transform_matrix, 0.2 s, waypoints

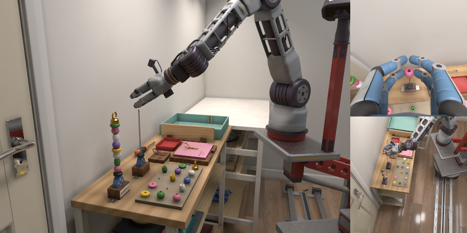R 939 132 1067, 75 -38 -54, -46 -89 -1, 2, tips 18 -9 145, 18 9 144, -18 18 147, -18 -17 147. Base. Camera 899 1130 1243, -9 -97 -24, -100 10 -1
matrix: 0.481 -0.459 0.747 0.939 -0.255 -0.888 -0.382 0.132 0.839 -0.007 -0.544 1.067; gripper: 0.002; thumb: 0.018 -0.009 0.145; index: 0.018 0.009 0.144; middle: -0.018 0.018 0.147; ring: -0.018 -0.017 0.147
base: 0.000 0.000 0.000

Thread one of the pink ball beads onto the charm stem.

matrix: 0.481 -0.459 0.747 0.938 -0.256 -0.888 -0.381 0.132 0.839 -0.008 -0.544 1.044; gripper: 0.000; thumb: 0.018 -0.005 0.143; index: 0.018 0.002 0.141; middle: -0.018 0.002 0.141; ring: -0.018 -0.001 0.141
